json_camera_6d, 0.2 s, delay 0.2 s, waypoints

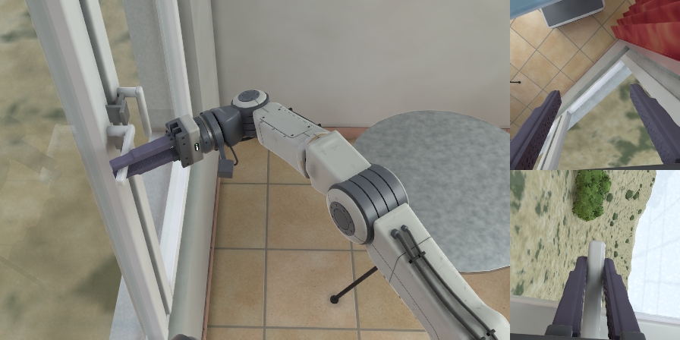R -217 -2 987, -88 39 -27, -3 -61 -79, 17. L -38 297 537, 2 65 76, -67 57 -47, 80. Camera 2082, -2 -65 -76
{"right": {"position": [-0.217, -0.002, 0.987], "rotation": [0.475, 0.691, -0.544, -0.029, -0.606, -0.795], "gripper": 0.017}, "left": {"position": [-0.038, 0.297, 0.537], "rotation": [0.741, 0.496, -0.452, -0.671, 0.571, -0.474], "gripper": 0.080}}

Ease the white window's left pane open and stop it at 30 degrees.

{"right": {"position": [-0.218, -0.006, 0.981], "rotation": [0.468, 0.672, -0.574, -0.022, -0.641, -0.768], "gripper": 0.000}, "left": {"position": [-0.038, 0.297, 0.537], "rotation": [0.741, 0.497, -0.452, -0.671, 0.571, -0.473], "gripper": 0.080}}
